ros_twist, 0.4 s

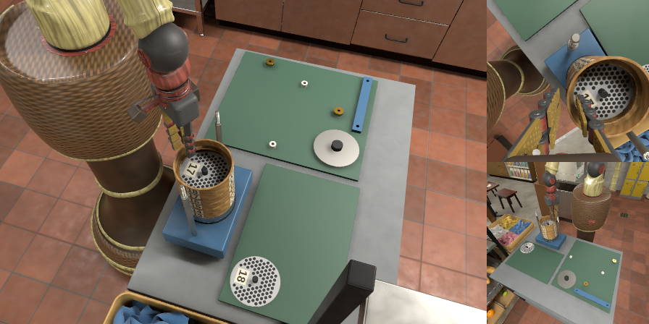R 268 -329 236, 0 0 -100, 52 -86 1, 26. Base. Camera 329 -854 959, 7 54 -84, 99 -14 0

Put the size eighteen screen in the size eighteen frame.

twist: {linear: {x: 0.045, y: -0.035, z: 0.107}, angular: {x: 0.00, y: 0.00, z: 0.00}}
gripper: {position: 0.036}
cmd_vel: {linear: {x: 0.000, y: 0.000}, angular: {z: 0.000}}
